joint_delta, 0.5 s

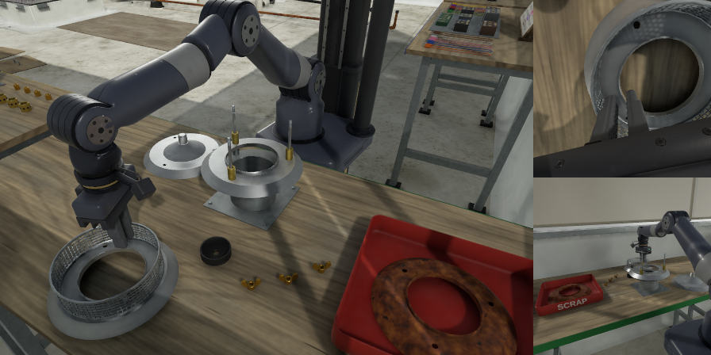R joints -4 62 33 0 85 -114, 699 47 54, 0 0 -100, 88 47 0, 14. Torso joints 424. Base. Camera 891 509 507, -64 -49 -60, -61 79 0

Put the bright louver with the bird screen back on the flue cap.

R500512523500465500499 B500500500
